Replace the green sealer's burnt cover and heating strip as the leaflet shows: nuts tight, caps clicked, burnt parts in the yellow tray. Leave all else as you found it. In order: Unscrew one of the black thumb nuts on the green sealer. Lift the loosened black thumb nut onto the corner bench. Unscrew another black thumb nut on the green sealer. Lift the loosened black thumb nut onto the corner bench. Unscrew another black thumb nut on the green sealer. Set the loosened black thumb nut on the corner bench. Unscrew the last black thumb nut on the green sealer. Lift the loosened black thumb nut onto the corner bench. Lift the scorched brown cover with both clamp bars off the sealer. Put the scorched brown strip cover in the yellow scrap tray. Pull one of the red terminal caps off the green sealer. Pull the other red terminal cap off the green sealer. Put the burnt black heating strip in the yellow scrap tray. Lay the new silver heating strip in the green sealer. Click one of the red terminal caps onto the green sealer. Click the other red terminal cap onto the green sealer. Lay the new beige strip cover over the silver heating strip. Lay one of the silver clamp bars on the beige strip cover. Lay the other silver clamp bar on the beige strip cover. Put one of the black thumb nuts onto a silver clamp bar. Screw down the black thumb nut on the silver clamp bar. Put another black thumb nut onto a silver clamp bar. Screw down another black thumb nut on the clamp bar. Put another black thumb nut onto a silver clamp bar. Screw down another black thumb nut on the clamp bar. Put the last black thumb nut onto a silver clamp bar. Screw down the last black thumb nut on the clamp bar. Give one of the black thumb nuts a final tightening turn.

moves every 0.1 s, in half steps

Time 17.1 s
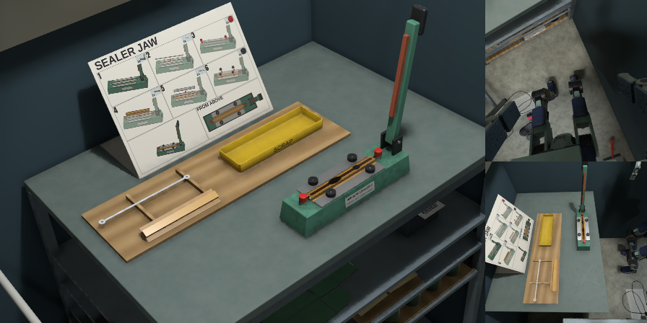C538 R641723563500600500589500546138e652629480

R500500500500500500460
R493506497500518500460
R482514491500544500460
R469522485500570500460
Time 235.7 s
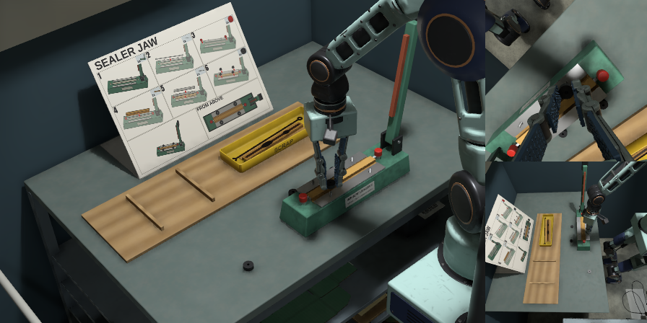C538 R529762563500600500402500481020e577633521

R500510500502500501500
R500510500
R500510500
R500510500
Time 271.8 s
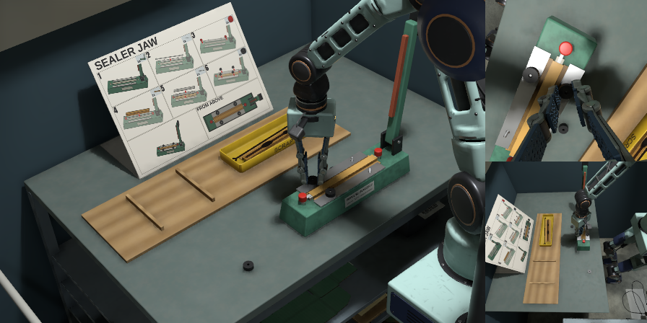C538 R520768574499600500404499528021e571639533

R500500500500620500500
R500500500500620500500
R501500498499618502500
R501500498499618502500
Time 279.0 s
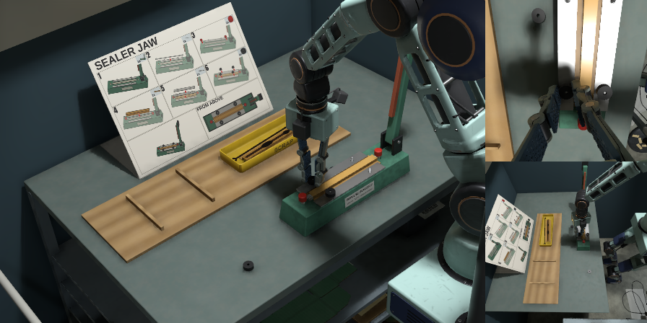C538 R520769575499600500575500434020e554639519

R500500496500620500500
R500500496500620500500
R499500497499618502500
R499500497499618502500e469510476
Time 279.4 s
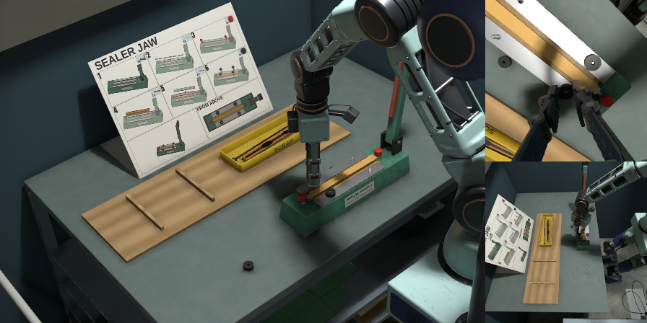C538 R520769575499600500495500400020e549640515

R499500497498610499500
R499500497498570499500
R499500497500524500500
hold
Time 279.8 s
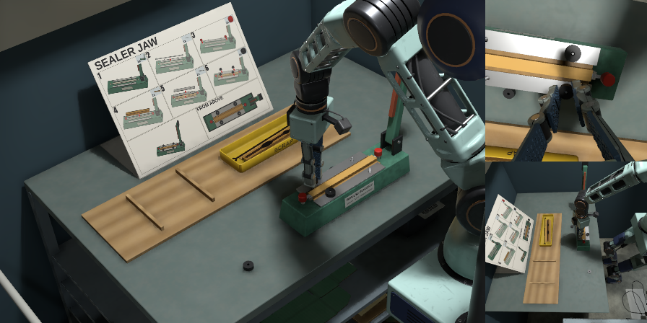C538 R520769574500600500454500411020e545642512

hold
R499500497500450500510
R499500497500400500500
R500500500500380500500
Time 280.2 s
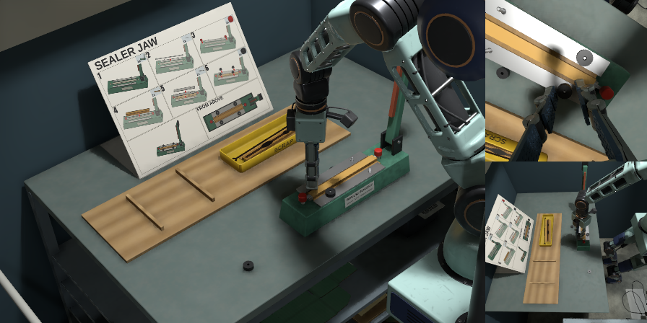C538 R520768574500600500500500400030e547641514

R501500503500378500500
R501500503500382500500
R500500500500380500500
R500500500500380500500
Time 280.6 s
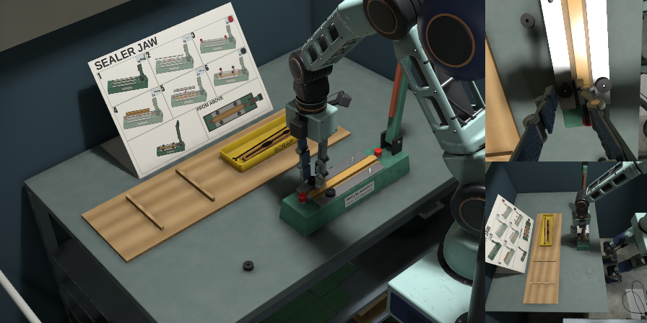C538 R520768574500600500571500430030e553639518

R500500500500382500500
R500500500502382501500
R500500500502382501500
R500500500501380498500
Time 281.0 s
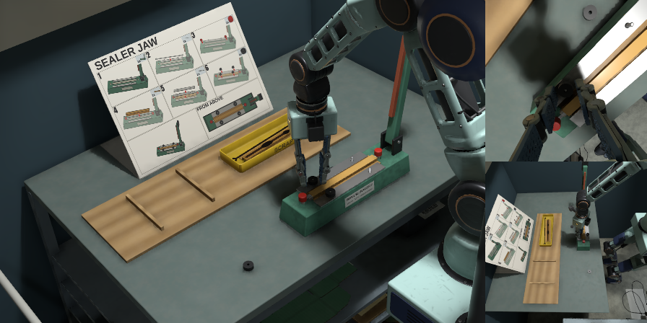C538 R520768574499600500598500522030e558638522

R499500502501384498500
R500500500500382500500
R500500500500382500500
R500500500500382500500
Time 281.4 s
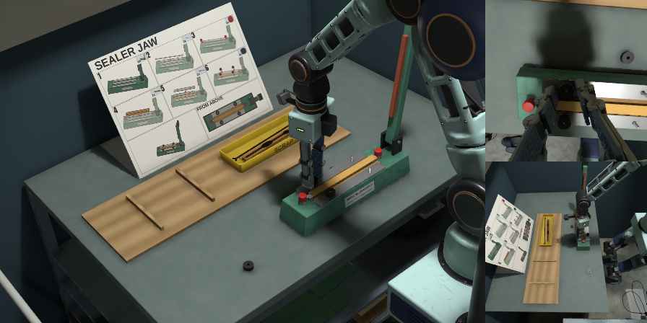C538 R520768574500600500553500585030e562638525

R500502500500382500500
R500502500500382500500
R500500500501382498500
R500500500501382498500
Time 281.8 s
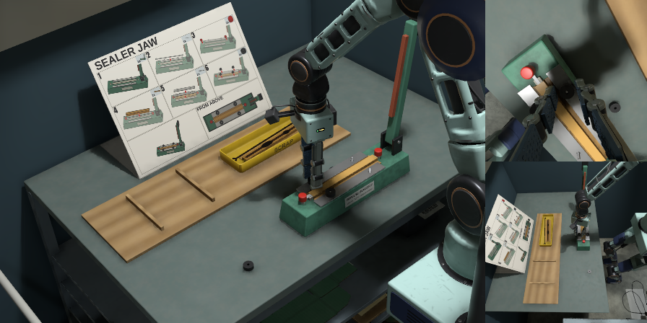C538 R520768574500600500457500590030e566639529

R500500500500384500500
R500500500500382500500
R500502500500380500500
R500502500500382500500
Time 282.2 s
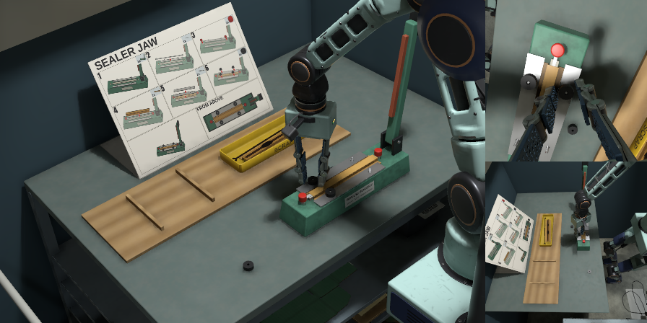C538 R520768574500600500403500523030e570639533

R502500501502398501482
R502500501500480500500
R500502500500570500500
R498500499500610500500
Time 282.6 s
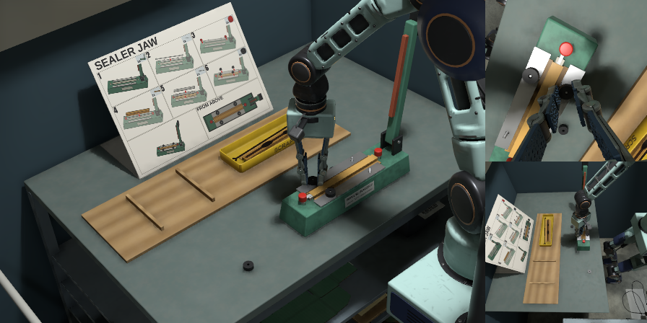C538 R520768574500600500404500528021e572640534

R500500500500622500500
R500500500499620502500
R502500501500620500500
R503500499500620500500
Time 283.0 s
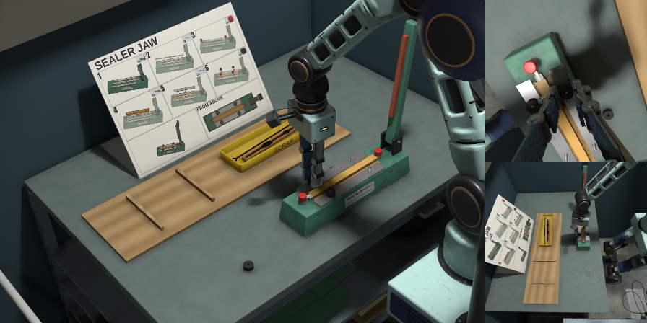C538 R520769574500600500462500592021e567639530

R503500499500620500500
R503500499500618500500
R503500497500614500500
R503500497500586500500
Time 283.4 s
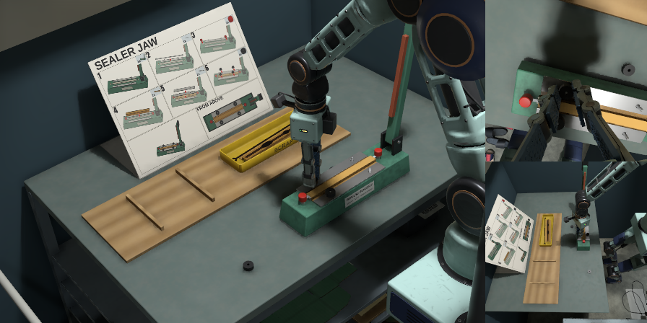C538 R520769575500600500544500590021e563638527

R503500497500556500500
R503500497498542499500
R503500497498540499500
R502500496498538499500
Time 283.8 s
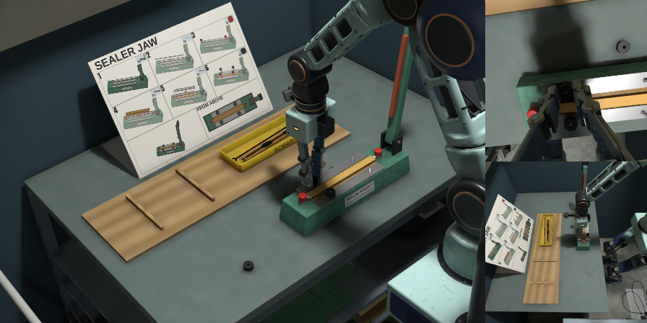C538 R520769575500600501571500570021e561638525

R502500496497544501500
R502500496497572501500
R502500496497602501500
R502500494497616501500
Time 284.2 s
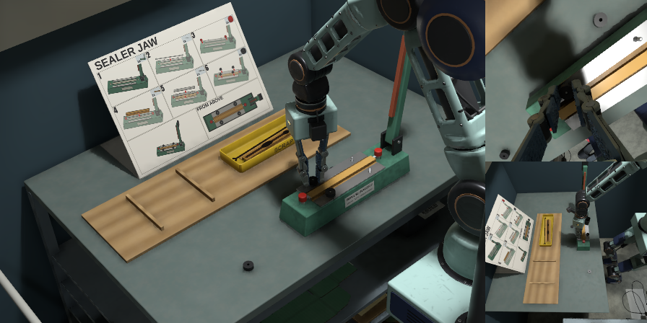C538 R520769575500600500599500516021e558639523

R502500494497618501500
R500500496499618502500
R500500496499614502500
R500500500500470500500
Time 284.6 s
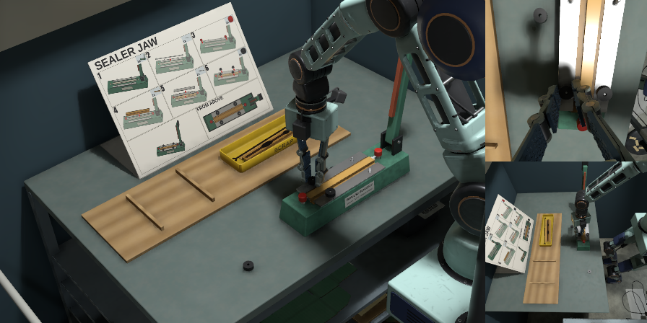C538 R520769575500600500584500445021e554639520

hold
hold
hold
hold
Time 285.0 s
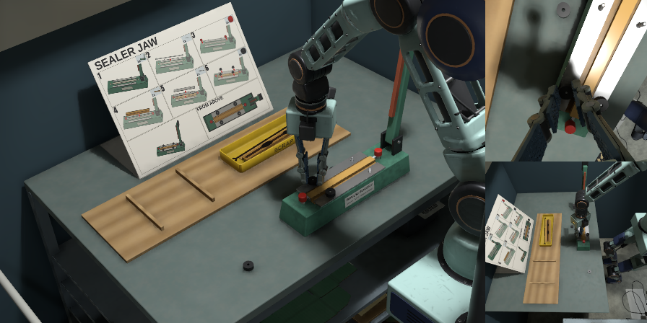C538 R520769575500600500597500474021e556639521

R501500498500498500515
hold
hold
hold
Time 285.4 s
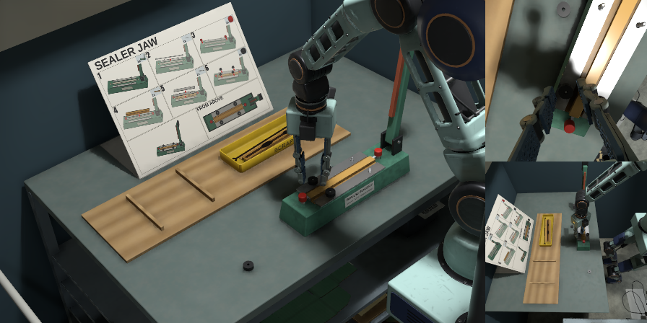C538 R520768575500600500597500475036e556639521

hold
hold
R500490500
R497478497500496500500
R477472471502480501500
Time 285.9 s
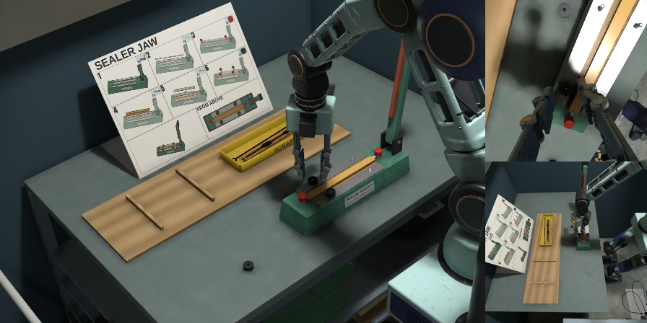C538 R520765574500600500597500478036e557638520

R456474443500460500500
R437482416500442500500
R427490403500430500500
R424494400500426500500
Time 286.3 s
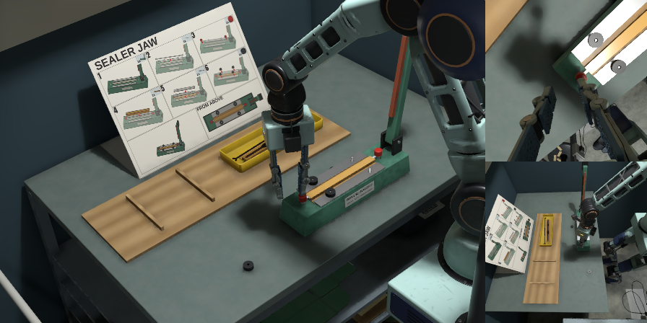C538 R505762555500600501597500524036e558636513

R424498400500428500500
R424504400498428499500
R426516401498430499500
R437540416500440500500
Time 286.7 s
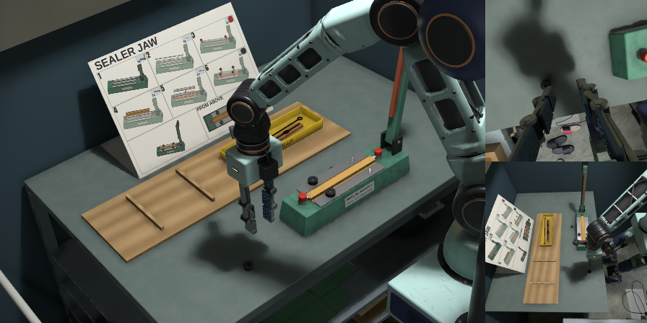C538 R489764534500600501571499570036e553637509

R451560435500454500500
R472560463497474501500
R488548487499490502500
R498526499
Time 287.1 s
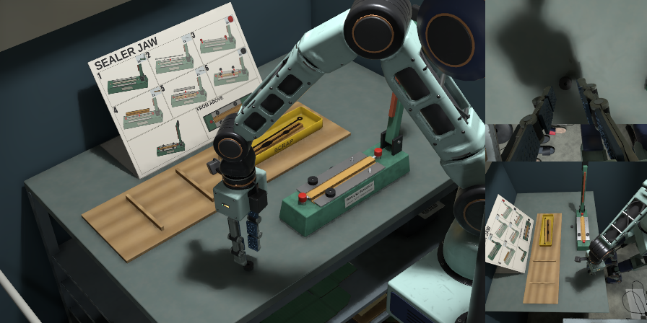C538 R484776527501600501558499582036e543642510

hold
hold
hold
R500518500
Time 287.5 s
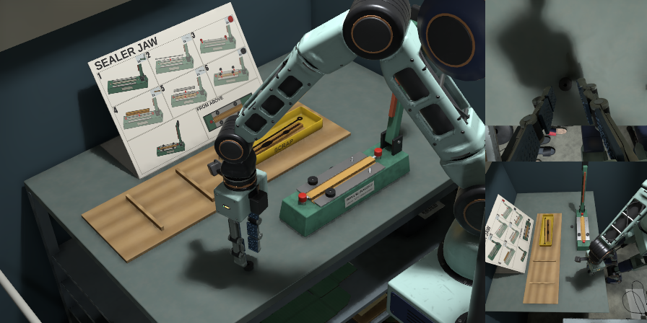C538 R484776527500600501558499581036e542643511

R500534500
R500536500
R499526502
R502514501
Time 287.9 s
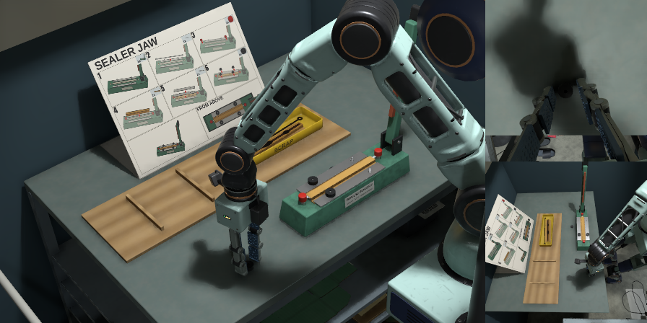C538 R484783527500600500558499581036e539646512

hold
R500500500
R500500500500500500475
R500500500
hold
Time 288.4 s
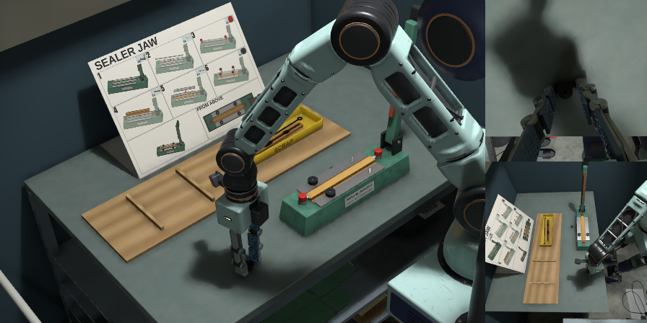C538 R484784527500600501558499581030e538646512

hold
hold
hold
hold
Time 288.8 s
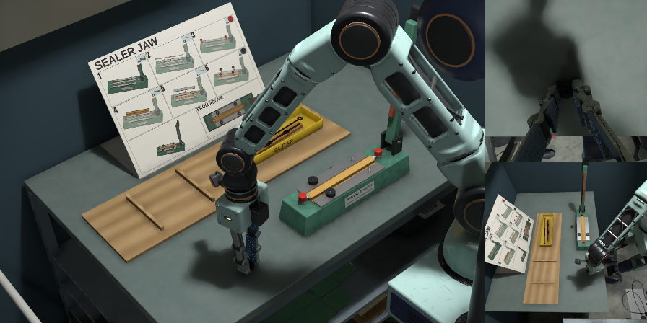C538 R484784527500600501558499581021e538646512

hold
R500492500
R502480501
R507456505500498500500
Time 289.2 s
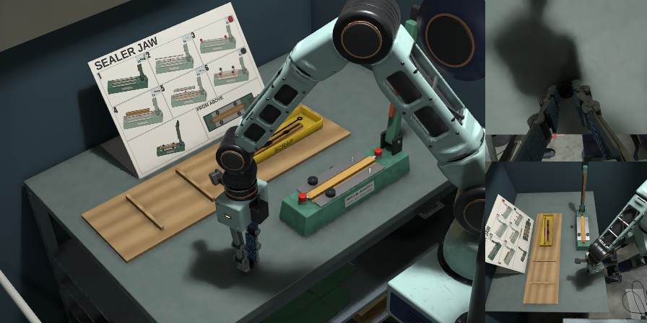C538 R484782527500600501558499581021e539645512

R516434513498492499500
R540426534498480499500
R563432552500468500500
R578448564500460500500
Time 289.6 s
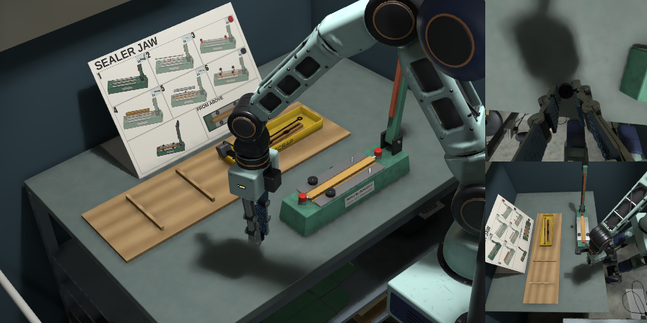C538 R492767534499600500546500589021e553637511

R584466569501458498500
R586476574501456498500
R589480573501454498500
R591480574501454498500
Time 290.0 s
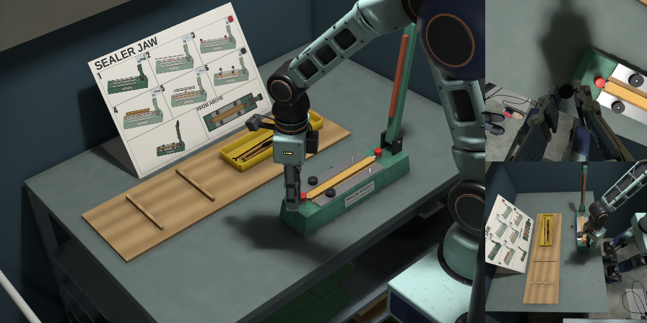C538 R511760549499600500514500599021e567633513

R589482573502454496500
R589482573502454496500
R587482572501454498500
R589482573501454498500
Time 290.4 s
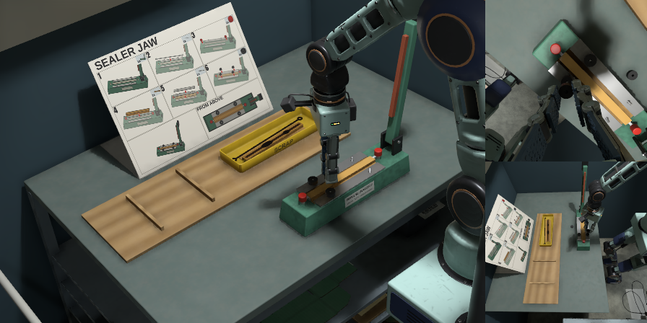C538 R531756565499600500480500598021e575631513

R587486572503456499500
R582496568503458499500
R574510558501462498500
R549522539501474498500
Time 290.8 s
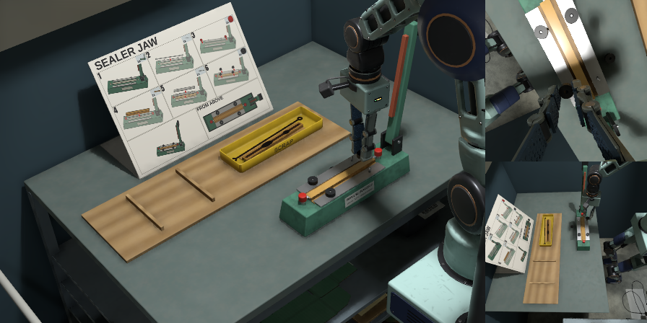C538 R549756580499600500451500587021e579631517

R524526521501488498500
R508518507503494499500
hold
hold
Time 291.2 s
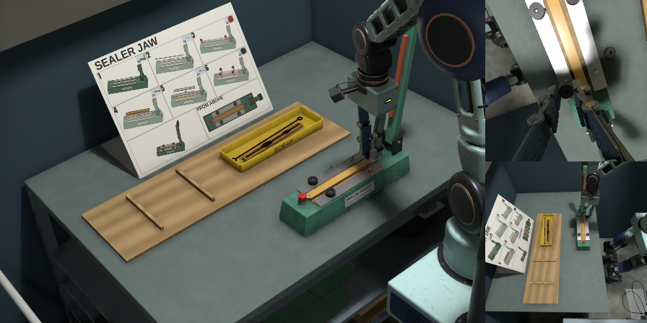C538 R552759582500600500445499584021e579632521

R500500500
hold
R500504500
R502508501
R501510503
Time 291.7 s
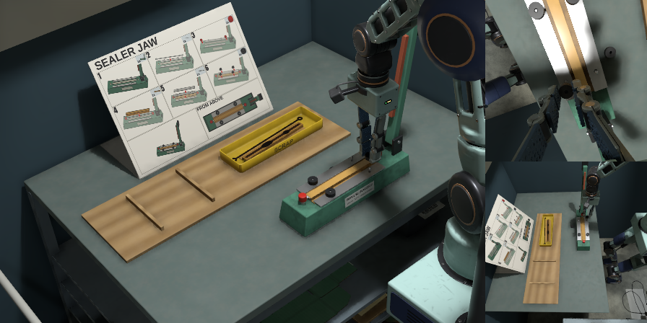C538 R552760582500600501445499584021e579633521

R501510503
R500510500500502500500
R500510500
R500510500
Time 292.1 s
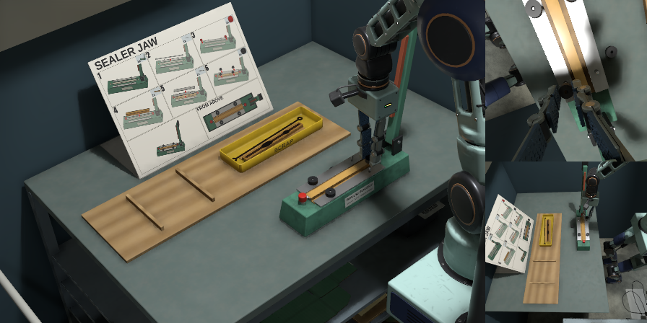C538 R552762583500600501446499584021e578633523

R500512500
R500512500
R500510500
R500508500
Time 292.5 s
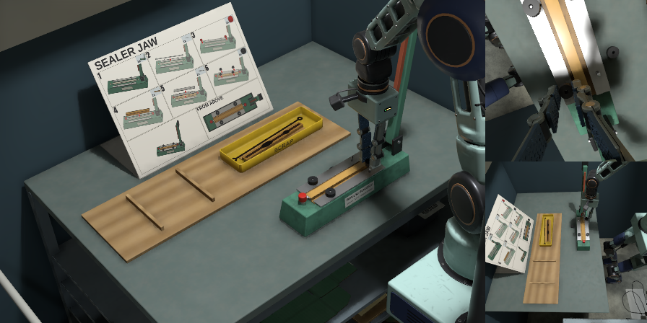C538 R552765583500600500446499584021e578634524

R500510500
R500510500
R500500500
hold
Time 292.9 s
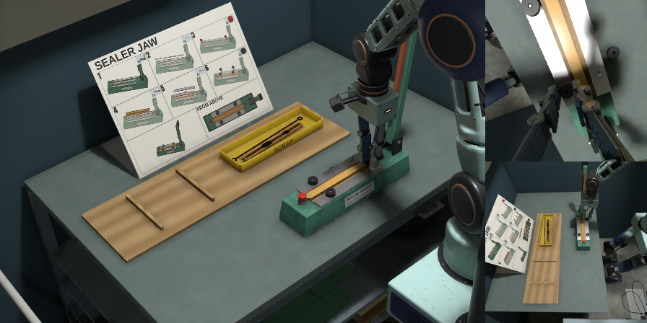C538 R552765583499600501446499584021e578634525

hold
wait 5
R500498500
R501496498
hold
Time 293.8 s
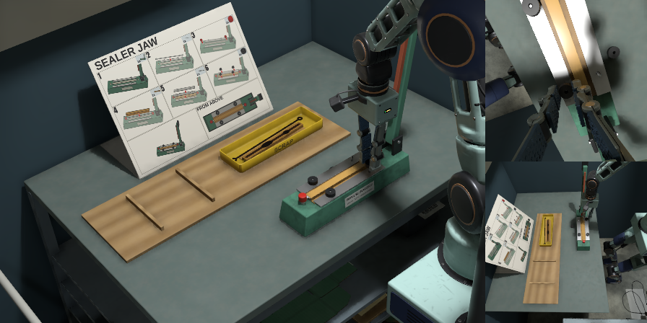C538 R552765583500600500446499584021e578634524

R500502500
R500508500
R500510500
R500510500
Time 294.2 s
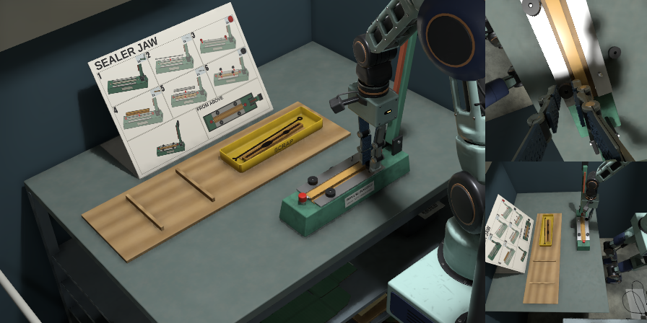C538 R552766582500600501446499584021e578634525

R500510500
R500510500
R500510500
R499510502
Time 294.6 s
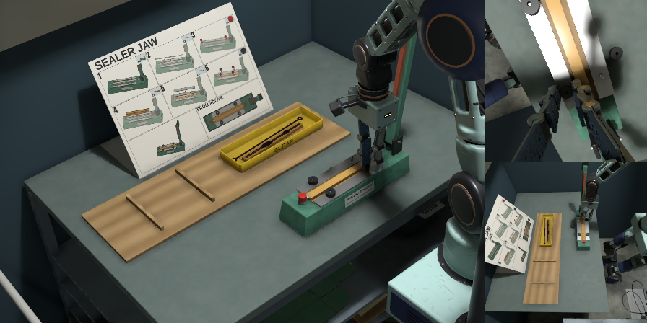C538 R552768582499600501446499584021e577635526

hold
R499500502
hold
hold
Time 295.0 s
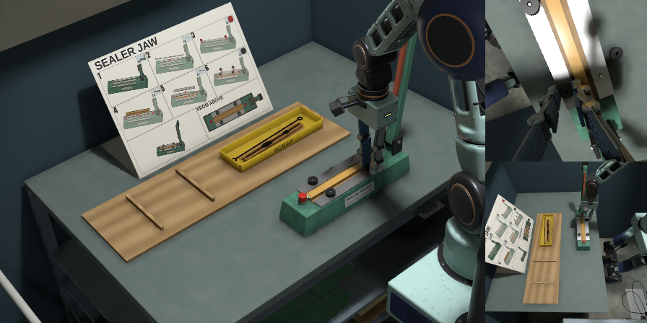C538 R552768582500600500446499584021e577635526

hold
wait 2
R501500503500548500500
R501500503498596499500
R499500502498614499500
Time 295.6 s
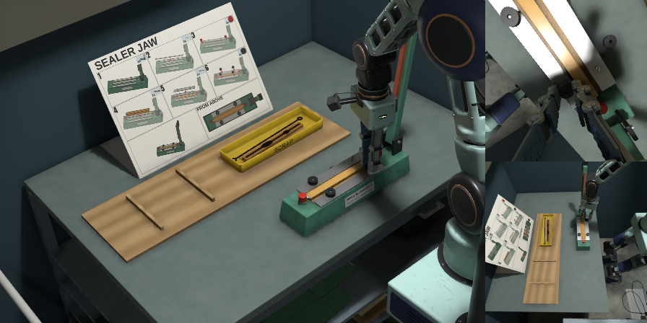C538 R552768582500600500478500597021e576635526

R499500502500616500500
R499500502500616500500
R499500502499616502500
R499502502499616502500
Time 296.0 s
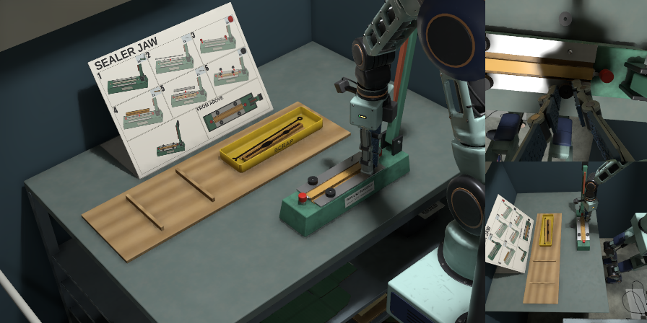C538 R552768582500600500560500580021e572635524

R499502502499614502500
R499502502499616502500
R499502502499614502500
R499502502499616502500
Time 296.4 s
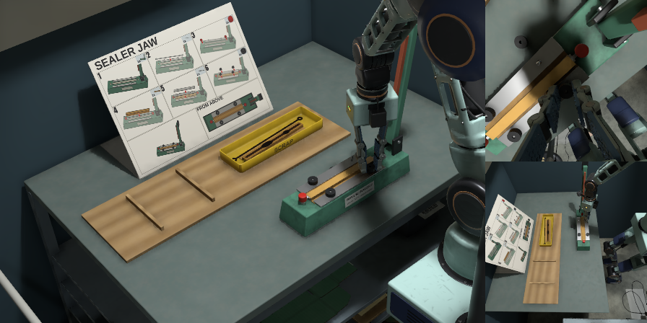C538 R552768582500600500600500508021e568635523

R499502502501616503500
R499502502502616501500
R499502502502616501500
R499502502502616501500
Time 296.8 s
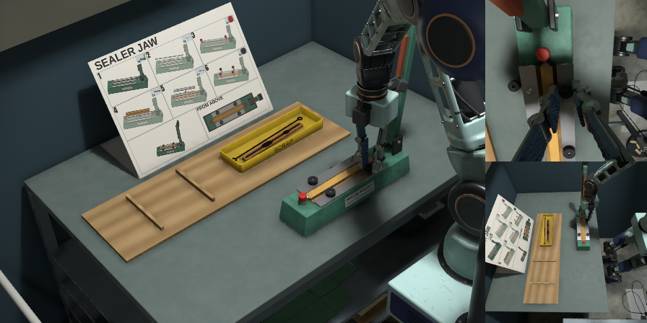C538 R552768582500600499578499437021e563636521

R499502502502616501500e469506487
R499502502502614501500
R499502502502618501500
R499502502502618501500
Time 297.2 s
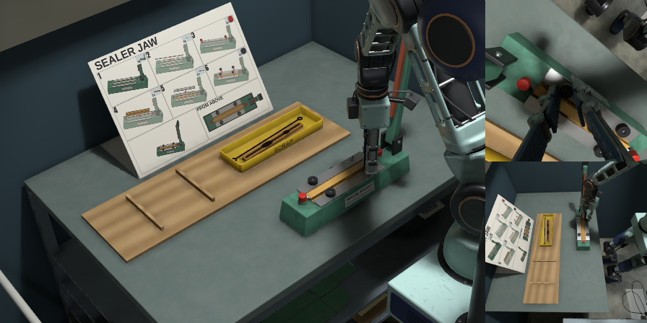C538 R552768582500600499491499400021e557638519

R499502502502614501500
R499502502502614501500
R499502502501606498500
R498502504501568498500
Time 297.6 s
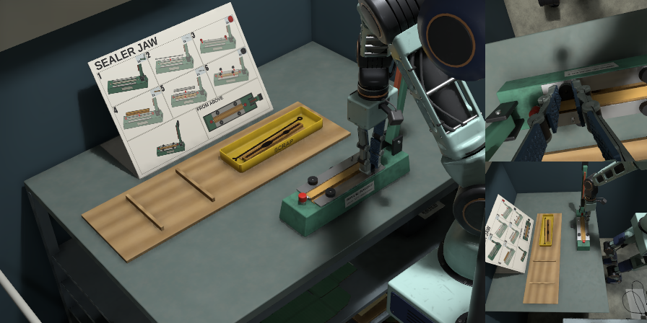C538 R552768582500600499420499439021e549640517

R500502504500526500500
hold
hold
R499500502
hold
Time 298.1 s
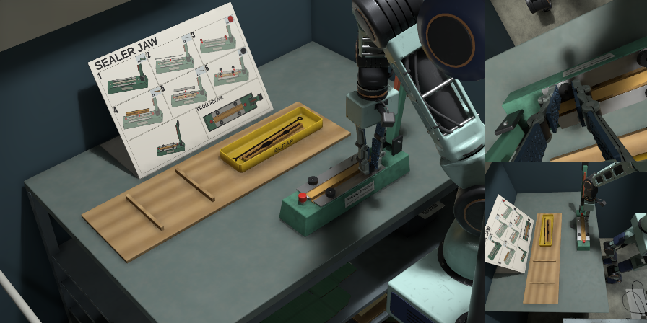C538 R552768582500600499414500449021e548641516

hold
hold
R500500500
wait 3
R500500500500492500510
R499500502500450500509
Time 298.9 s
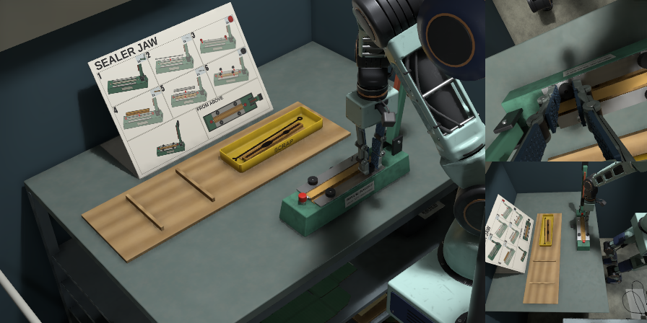C538 R552768582500600499415500447023e548641516

R499502502500406500500
R502500501502386501500
R500500500502380501500
R500500500500380500500
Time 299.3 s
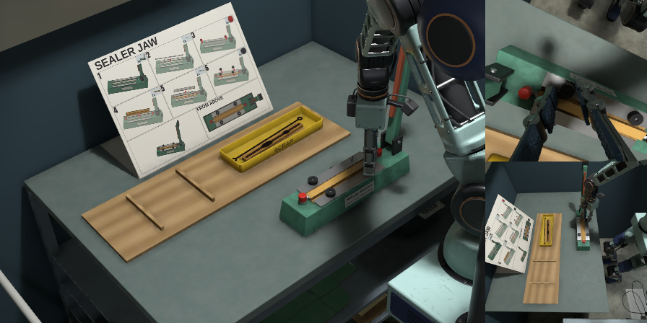C538 R552768583500600500489500401030e556638519

R500500500498384499500
R500498500500380500500
R500500500500380500500
R500500500500380500500
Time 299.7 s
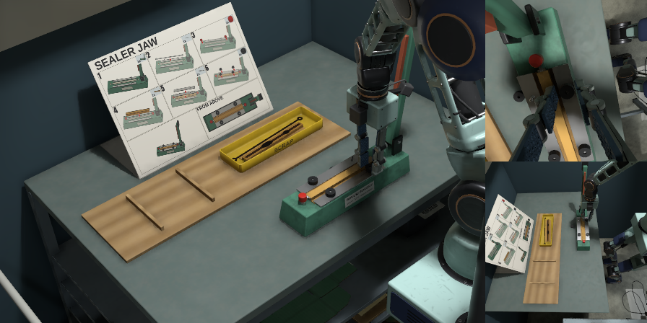C538 R552768583500600500571500429030e563636521

R500500500500380500500
R501500498500380500500
R500500500500382500500
R500500500501382498500
